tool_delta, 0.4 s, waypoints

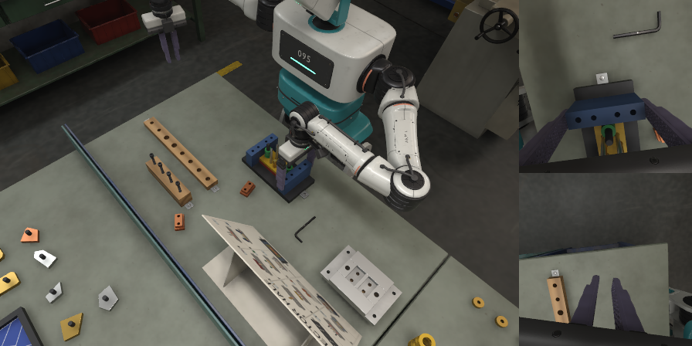R -300 790 1056, 0 100 -1, 89 1 46, 22. L 119 915 642, 0 100 0, -74 0 -67, 120. Base. Camera 983, 1 82 58, 100 -1 0

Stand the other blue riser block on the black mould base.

R501501500500501499500 L500499503500500499490 B500500500
